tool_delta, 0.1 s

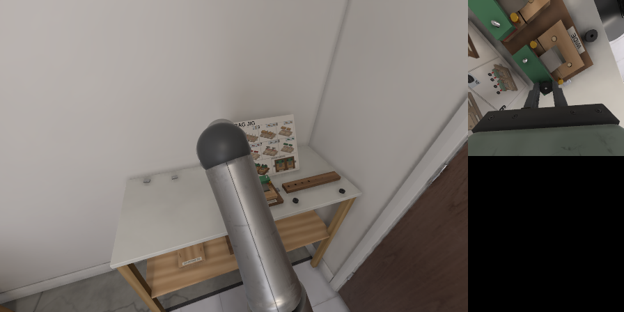R -23 600 604, 0 100 0, -21 0 -98, 25. Base. Camera 677, 0 59 81, 100 0 0

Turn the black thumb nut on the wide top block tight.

R501499500500500506487
